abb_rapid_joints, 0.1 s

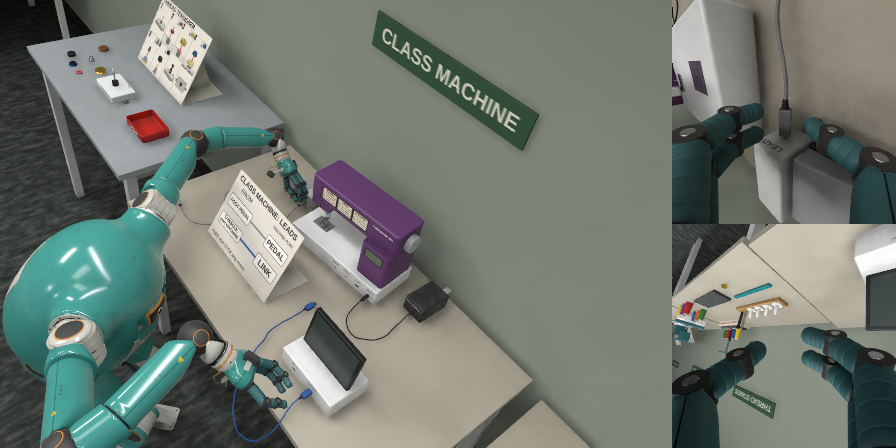R joints 135 91 -76 127 69 -76 -37, 571 -236 294, 81 0 -58, -17 96 -24, 31, tips 0 -25 145, 12 23 147, -12 23 147. L joints -21 89 35 61 -33 72 92, 405 658 47, 56 -45 -69, -53 45 -72, 36, tips 0 27 145, 12 -26 146, -12 -26 146. Torso joints 359. Base. Camera 661 -821 1418, -5 71 -70, 97 20 13
T_ROB_R: MoveAbsJ [134.7,91.3,-76.0,126.5,68.8,-76.0,-36.8], vmax, fine, tool0;
T_ROB_R: g_MoveTo 31.0;
T_ROB_R: Set_thumb [0.0,-24.6,145.1];
T_ROB_R: Set_index [11.5,23.5,146.8];
T_ROB_R: Set_middle [-11.5,23.5,146.6];
T_ROB_L: MoveAbsJ [-21.4,88.8,35.2,60.8,-33.3,71.8,91.8], vmax, fine, tool0;
T_ROB_L: g_MoveTo 35.5;
T_ROB_L: Set_thumb [0.0,26.8,145.0];
T_ROB_L: Set_index [11.5,-25.8,146.3];
T_ROB_L: Set_middle [-11.5,-25.7,146.5];
Set_torso [358.9];
Set_base [0.0,0.0,0.0];

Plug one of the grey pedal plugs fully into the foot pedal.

T_ROB_R: g_MoveTo 30.8;
T_ROB_R: Set_thumb [0.0,-24.9,145.2];
T_ROB_R: Set_index [11.5,23.0,146.9];
T_ROB_R: Set_middle [-11.5,23.4,146.6];
T_ROB_L: MoveAbsJ [-32.8,88.3,49.9,68.5,-41.4,71.2,91.4], vmax, fine, tool0;
T_ROB_L: g_MoveTo 45.6;
T_ROB_L: Set_thumb [0.0,34.1,145.1];
T_ROB_L: Set_index [11.5,-33.1,146.3];
T_ROB_L: Set_middle [-11.5,-33.0,146.5];
Set_base [0.2,-0.1,0.0];
